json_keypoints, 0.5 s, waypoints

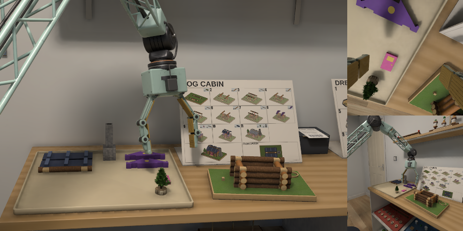R 625 -509 914, -28 -10 -96, 28 -96 2, 142. Base. Camera -664 -278 1355, 95 -17 -25, -17 -98 3
{"arm": {"points": [658.6, -497.2, 1029.0, 602.7, -430.7, 913.0, 648.0, -586.7, 915.5]}, "base": [0.0, 0.0, 0.000]}

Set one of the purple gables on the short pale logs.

{"arm": {"points": [711.8, -443.5, 986.2, 668.4, -361.8, 874.6, 666.3, -524.2, 874.9]}, "base": [0.0, -0.1, 0.000]}
